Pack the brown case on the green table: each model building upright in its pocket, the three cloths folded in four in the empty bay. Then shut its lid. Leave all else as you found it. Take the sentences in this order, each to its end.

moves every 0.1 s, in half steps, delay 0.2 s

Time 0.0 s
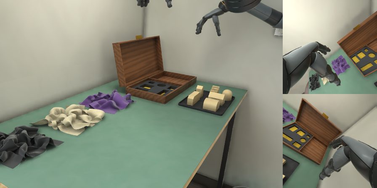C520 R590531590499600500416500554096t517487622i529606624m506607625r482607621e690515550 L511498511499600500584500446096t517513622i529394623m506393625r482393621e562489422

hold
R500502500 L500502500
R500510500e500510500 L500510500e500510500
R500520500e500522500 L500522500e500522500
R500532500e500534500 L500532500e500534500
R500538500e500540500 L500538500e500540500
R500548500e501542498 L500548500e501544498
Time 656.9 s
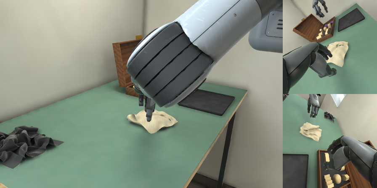C520 R545565533500600500411500454040t517519624i526575625m506575625r487540567e638468528 L506590445500599511494511401044t517483624i526423625m506423625r487460567e508521330

L513512506512472503500
L514512504512472503500
L514512507510472502500
L514512507509472504500
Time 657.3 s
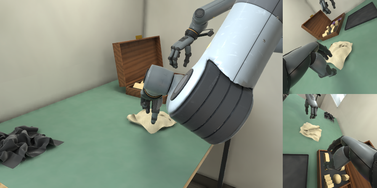C520 R545565533500600500411500454040t517519624i526575625m506575625r487540567e638468528 L509592446495598518513519403045t517484624i526422625m506423625r487460567e524533327

L514512507511470505500
L514514507512470503500
L514512507512472503500
L513512506511472505500
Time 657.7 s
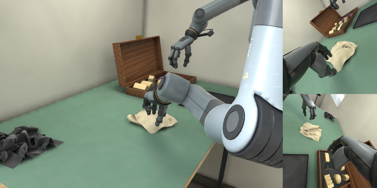C520 R545565533500600500411500454040t517519624i526575625m506575625r487540567e638468528 L512595448489596524533527409045t517484624i526422625m506423625r487460567e546543329

L513512506509474504500
L513510506507478503500
L509508504505482503500e574496535
L505506503504486502500e548496525
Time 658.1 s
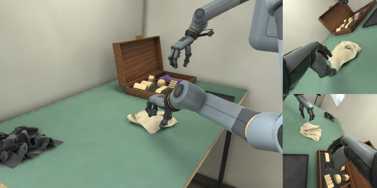C520 R545565533500600500411500454040t517519624i526575625m506575625r487540567e638468528 L515598449481594529550534420045t517484624i526422625m506423625r487460567e571547336

L502504501
L500502500502498501500
hold
hold
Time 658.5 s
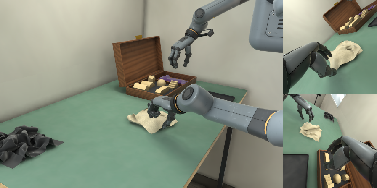C520 R545565533500600500411500454040t517519624i526575625m506575625r487540567e638468528 L517599450477593529557537426045t517484624i526422625m506423625r487460567e582546341

Lt500498500i500503500m500502500
L502502501t500495500i500502500r500500499
L502504501t500498500e494500495
L504506502502500501500i500501500e494500495
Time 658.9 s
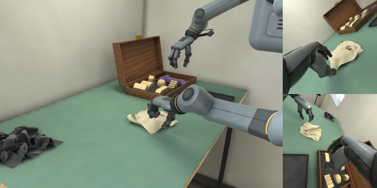C520 R545565533500600500411500454040t517519624i526575625m506575625r487540567e638468528 L517599450477593530557537427043t517483624i526424625m506424625r487460567e583546342

L505508503e498500499
L505510503502500501500e503500504
L505510503e506500505
L505508503502500501500e508500506
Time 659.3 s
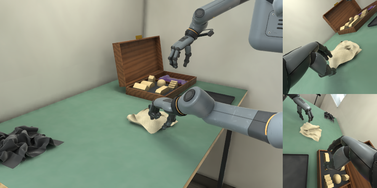C520 R545565533500600500411500454040t517519624i526575625m506575625r487540567e638468528 L518601450477592530557538427040t517482624i526425625m506425625r487460566e582546342

L505508503e508500506
L505510503502500501500e507500508
L505510504e507500508
L501508507502500501500e501502507
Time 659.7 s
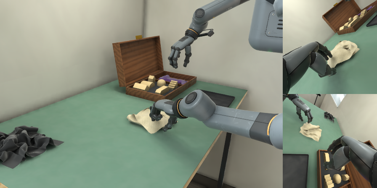C520 R545565533500600500411500454040t517519624i526575625m506575625r487540567e638468528 L519603451476592531556539427040t517482624i526425625m506425625r487460566e584546343

L498506508e493504506
L496502509e488504503
L494502508e484506501
L494502508e480506500
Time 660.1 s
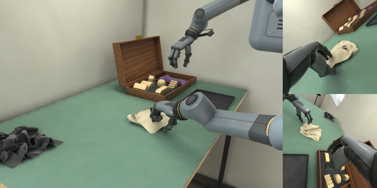C520 R545565533500600500411500454040t517519624i526575625m506575625r487540567e638468528 L519604453476591532556540428040t517482624i526425625m506425625r487460566e584547344

L493500510e480506500
L493500510e481506502
L493500510e480506500
L494500508e480504500
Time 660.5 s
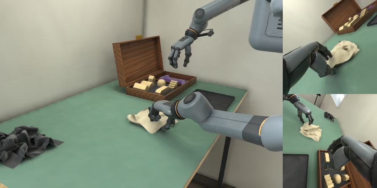C520 R545565533500600500411500454040t517519624i526575625m506575625r487540567e638468528 L518605455476591532556540428040t517482624i526425625m506425625r487460566e580548345

L494500508e480504500
L495500506e480504500
L496500505e481504498
Le488502497
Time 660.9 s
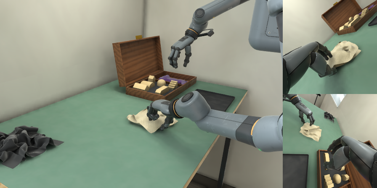C520 R545565533500600500411500454040t517519624i526575625m506575625r487540567e638468528 L516605457476592532556540428040t517482624i526425625m506425625r487460566e576549345

hold
hold
Lt500498500i500502500m500503500
L502500496t500495500i500505500m500506500
L503502495
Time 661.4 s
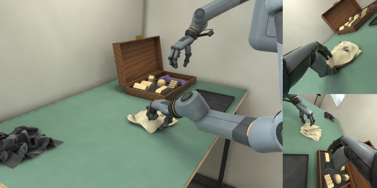C520 R545565533500600500411500454040t517519624i526575625m506575625r487540567e638468528 L516605457476592532556540428040t517482624i526425625m506425625r487460566e573550344

L504502495t500495500i500505500m500506500
L504502497t500496500i500505500m500506500
L504502497t500496500i500505500m500506500
L503502495t500495500i500505500m500506500
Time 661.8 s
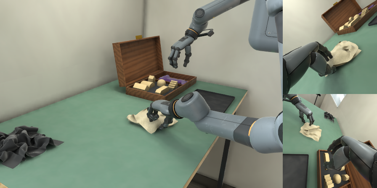C520 R545565533500600500411500454040t517519624i526575625m506575625r487540567e638468528 L516605456476592532556540428030t517477624i526430625m506431625r487460566e574549344

L503500495t500495500i500505500m500506500
L502498496t500495500i500505500m500506500
L504498497t500495500i500505500m500506500
L504496497t500495500i499505500m500506500
